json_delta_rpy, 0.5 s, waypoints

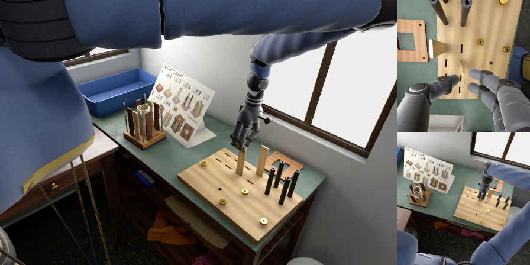R 697 -334 944, -7 2 -100, -97 23 7, 18, tips 0 -21 176, 15 19 178, -15 19 178. Camera -178 -670 1611, 70 44 -56, 56 -83 5

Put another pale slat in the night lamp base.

{"arm": {"position": {"x": 0.0, "y": -0.1, "z": -6.4}, "rotation": {"roll": 0.1, "pitch": -0.2, "yaw": 0.0}, "thumb": {"thumb_x": 0.0, "thumb_y": 0.3, "thumb_z": 0.0}, "index": {"index_x": 0.0, "index_y": -0.5, "index_z": -0.1}, "middle": {"middle_x": 0.0, "middle_y": -0.8, "middle_z": 0.0}}}
